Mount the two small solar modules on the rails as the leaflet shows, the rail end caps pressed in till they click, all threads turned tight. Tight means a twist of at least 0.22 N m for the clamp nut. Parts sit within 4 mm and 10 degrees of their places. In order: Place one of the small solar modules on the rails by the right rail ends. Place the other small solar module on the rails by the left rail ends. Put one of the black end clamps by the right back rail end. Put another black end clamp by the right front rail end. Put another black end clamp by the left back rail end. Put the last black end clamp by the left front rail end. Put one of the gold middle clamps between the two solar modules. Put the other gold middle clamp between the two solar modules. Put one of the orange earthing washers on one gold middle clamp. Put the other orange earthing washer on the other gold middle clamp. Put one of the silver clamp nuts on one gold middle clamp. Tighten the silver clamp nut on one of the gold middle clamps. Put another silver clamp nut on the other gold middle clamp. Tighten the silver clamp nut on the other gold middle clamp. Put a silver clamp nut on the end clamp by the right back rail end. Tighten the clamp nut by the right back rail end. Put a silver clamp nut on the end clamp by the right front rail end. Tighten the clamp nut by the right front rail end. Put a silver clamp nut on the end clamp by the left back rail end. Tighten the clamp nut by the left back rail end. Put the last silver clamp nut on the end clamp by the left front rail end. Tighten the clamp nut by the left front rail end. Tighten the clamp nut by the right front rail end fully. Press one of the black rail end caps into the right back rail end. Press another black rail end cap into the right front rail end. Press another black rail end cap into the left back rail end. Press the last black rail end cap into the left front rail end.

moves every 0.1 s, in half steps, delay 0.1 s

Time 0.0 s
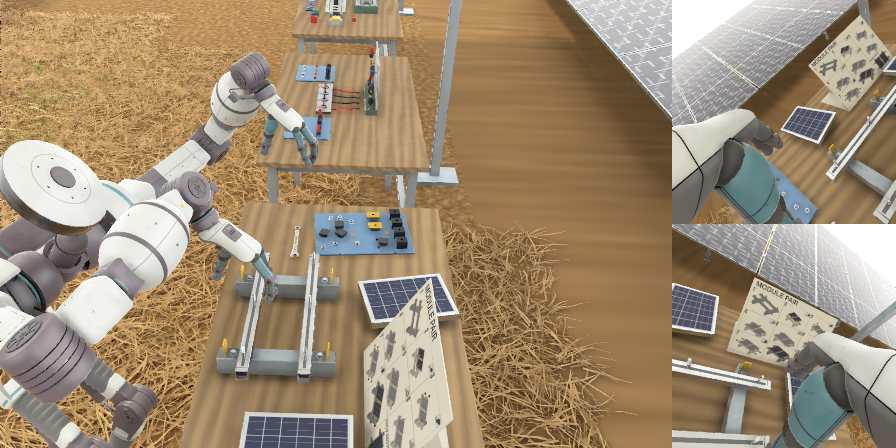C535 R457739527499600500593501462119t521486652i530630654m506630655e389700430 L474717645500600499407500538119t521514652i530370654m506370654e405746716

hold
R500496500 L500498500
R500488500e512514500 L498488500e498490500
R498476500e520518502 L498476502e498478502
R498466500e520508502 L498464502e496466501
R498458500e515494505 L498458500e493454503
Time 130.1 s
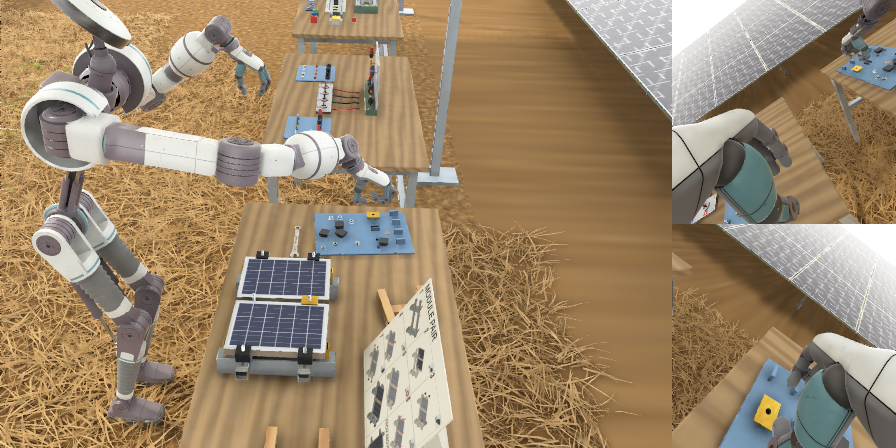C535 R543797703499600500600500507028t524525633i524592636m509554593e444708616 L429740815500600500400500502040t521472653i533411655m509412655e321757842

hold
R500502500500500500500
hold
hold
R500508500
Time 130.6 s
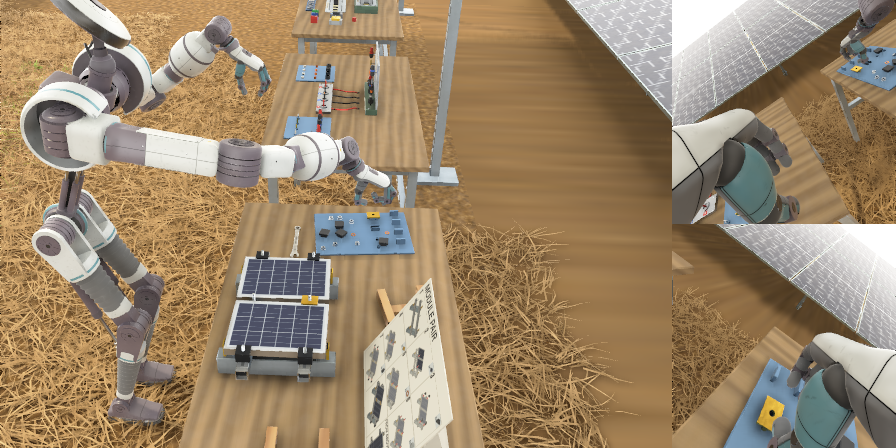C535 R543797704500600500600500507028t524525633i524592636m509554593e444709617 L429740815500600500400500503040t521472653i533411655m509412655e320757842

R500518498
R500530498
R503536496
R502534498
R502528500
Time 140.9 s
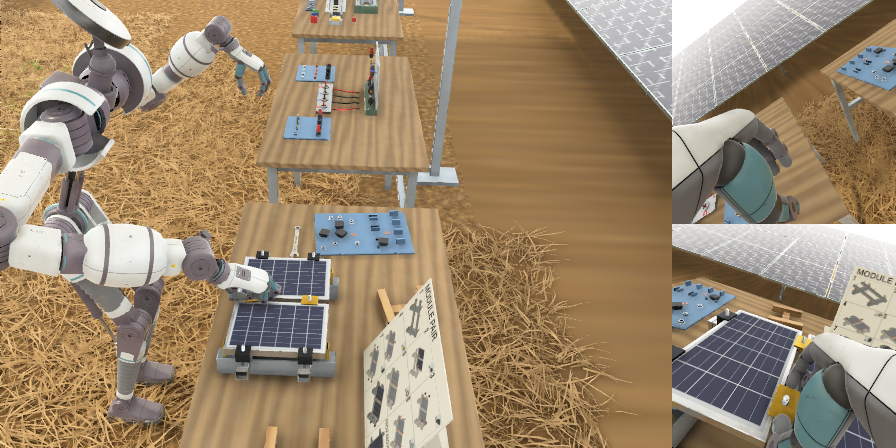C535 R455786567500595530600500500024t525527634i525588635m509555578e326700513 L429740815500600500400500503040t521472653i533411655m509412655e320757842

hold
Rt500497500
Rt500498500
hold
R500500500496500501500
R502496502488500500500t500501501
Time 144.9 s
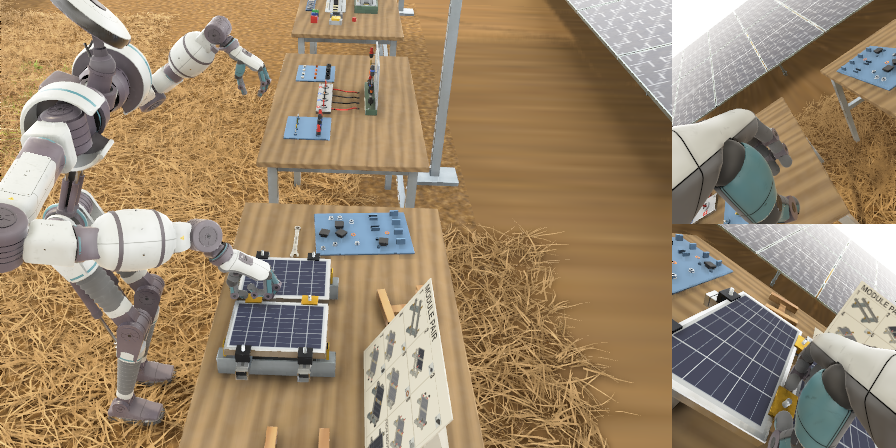C535 R456786567500600500600500500018t524532633i525586635m508554593e332699513 L429740815500600500400500503040t521472653i533411655m509412655e320757842

hold
hold
hold
hold
Rt501496502
hold
hold
Rt501496503
hold
hold
hold
hold
hold
hold
Rt502496503
hold
hold
hold
Rt501496503
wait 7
R498502500
R498492500
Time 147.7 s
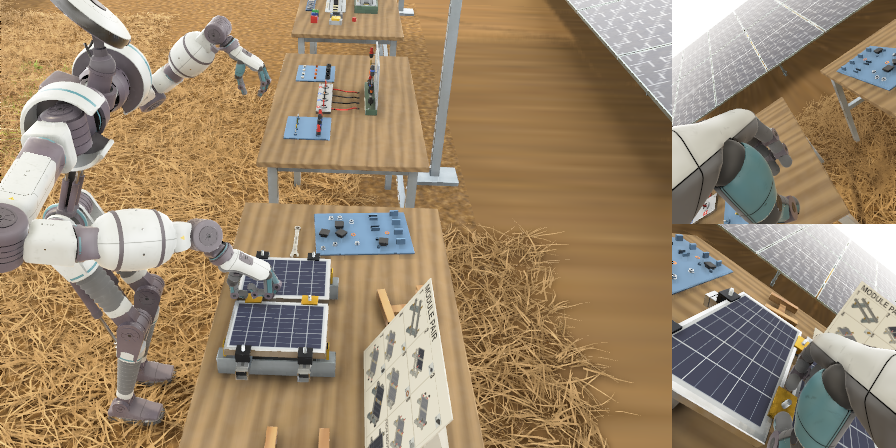C535 R456786567500600500600500500019t524531633i525586635m508554593e332699513 L429740815500600500400500503040t521472653i533411655m509412655e320757842

R502474502498498500500
R506458509496492499500t499501499i500499500
R517446529490480500500t499508498i500495501
R528442550486468501500t499508498
R542444569479458504500t500505498i501496500
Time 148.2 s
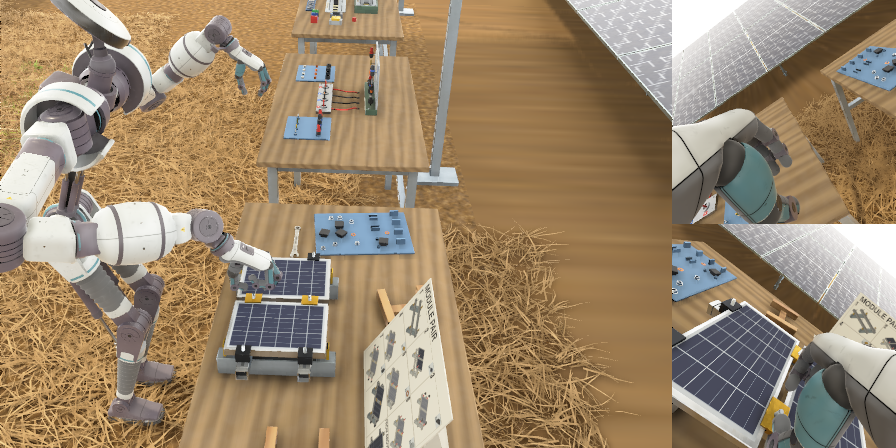C535 R458776571500600495599500510016t524532634i526583636m508554593e336698513 L429739815500600500400500503040t521472653i533411655m509412655e321757842

R551446580477454504500
R557450588481454505500e608476520
R557456590485460503500t500501500i500499500
R557460592487464502500
R556468595489466502500t500498500i500499500
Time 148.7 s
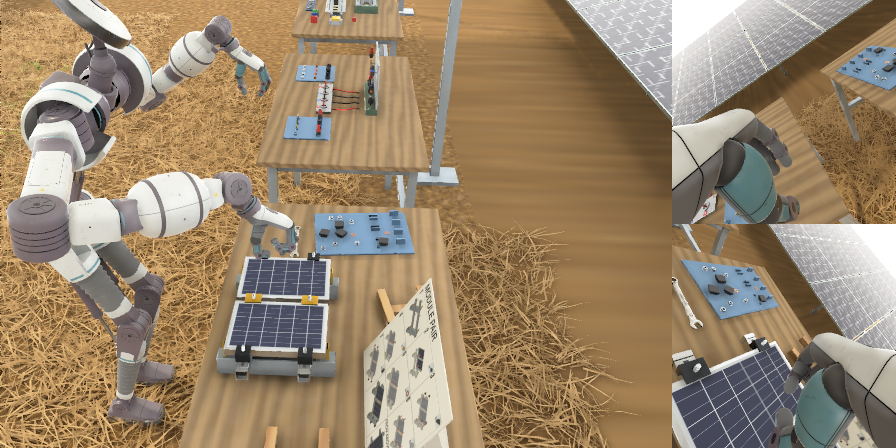C535 R472763591503598479588508547011t524536633i526580635m508554593e362693519 L430740815500600500400500503040t521472653i533411655m509412655e321757842

R558476596493468503500t500501499i500496498m500500498e608476544
R560484596495470505500t500499500i499500500m500500499e607476550
R560492596497470504500t500502499i500498499m500500499e600482553
R560502596501472504500t500501501i500502501m500500501e596490556
R558510596503474505500e591498559
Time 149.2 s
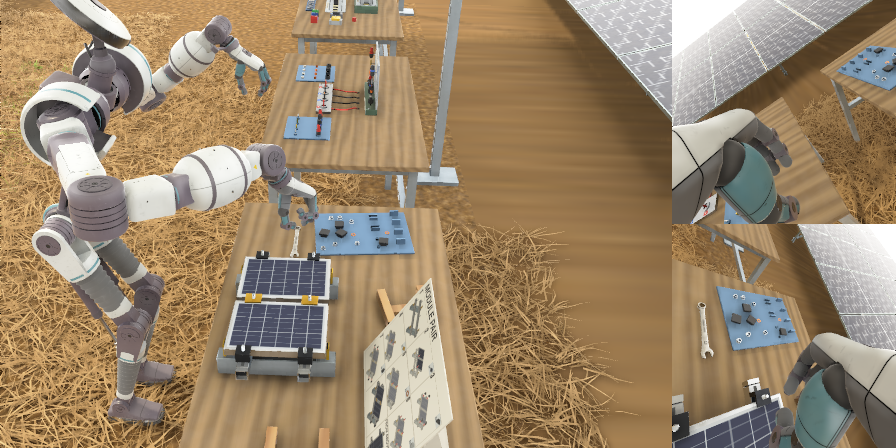C535 R486758614506596474573513567010t524536633i526578635m508554592e385688529 L430740815500600500400500502040t521472653i533411655m509412655e321757842

R558514594503474505500e588504563
R558520594505476505500e584510566
R556530593507476505500e576518564
R557532592509478504500e573524568
R555540587511480504500e569534569
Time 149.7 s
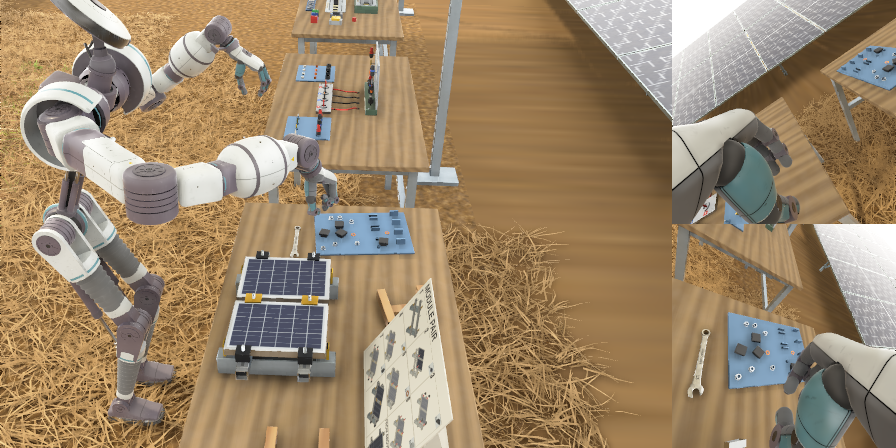C535 R503763641506598480553514584010t524537633i526579635m508554593e412691550 L430740815500600500400500503040t521472653i533411655m509412655e321757842

R556544585511480504500e564540573
R554548585511480504500e561546576
R552554585513482506500e557554579
R552560583513484506500e551562580
R551558576513486504500e544562581
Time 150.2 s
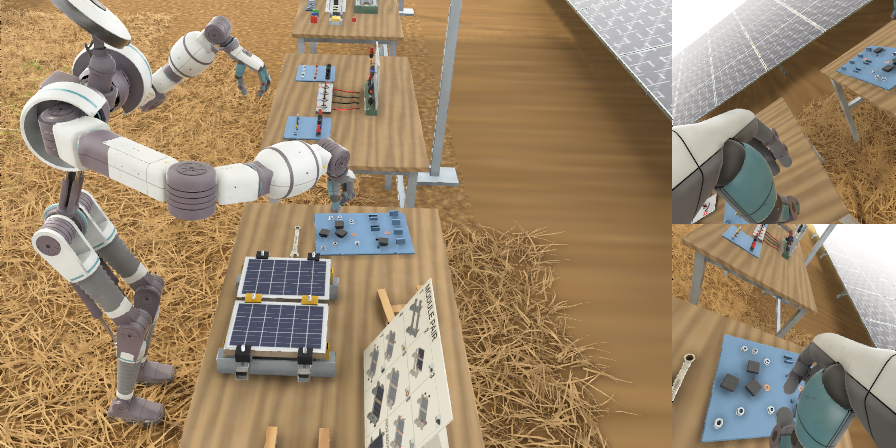C535 R515775662503599490538508592010t524537633i526579635m508554593e425700566 L429740815500600500400500503040t521472653i533411655m509412655e321757842

R544564569511486504500e536564580
R533566553510490502500e525560565
R520568534508494501500e514552547
R510568514e505544527
R504564503e499536516
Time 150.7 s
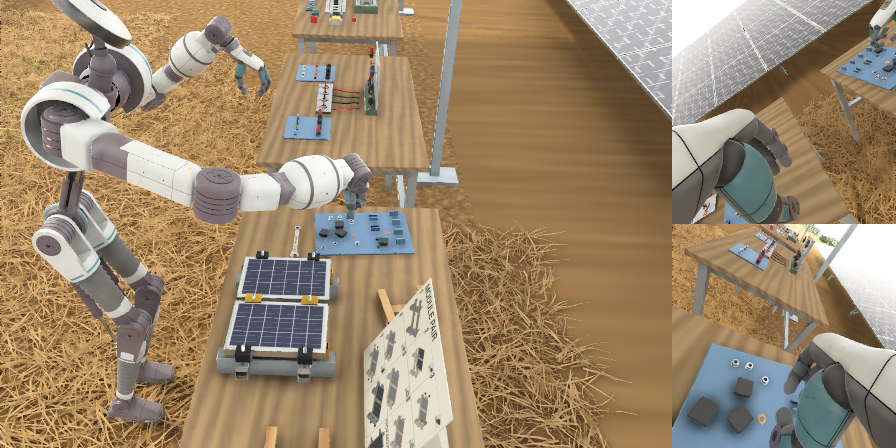C535 R526793679499600500528500596010t524537633i526579635m508554593e435718586 L430740815500600500400500503040t521472653i533411655m509412655e321757842

R500550498
R500530500
R498516502
hold
hold
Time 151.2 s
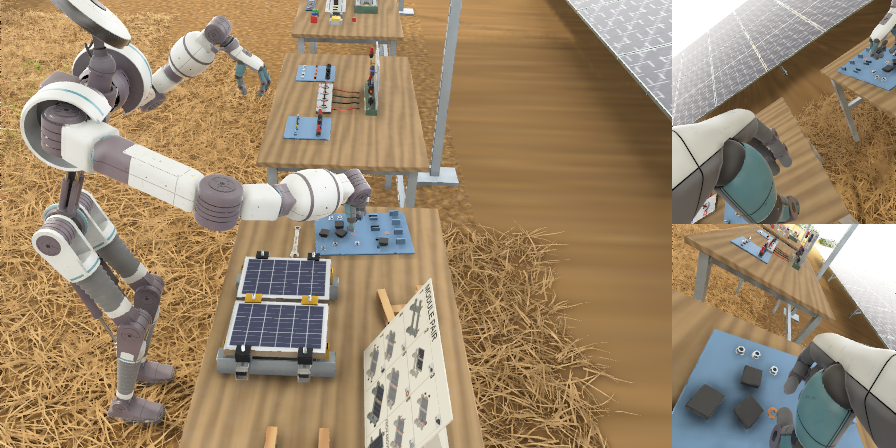C535 R526802679500600500528500596010t524537633i526579635m508554593e434722588 L429740815500600500400500503040t521472653i533411655m509412655e320757842

R500500498
R500502498
R500512500
R500524502
R500540502
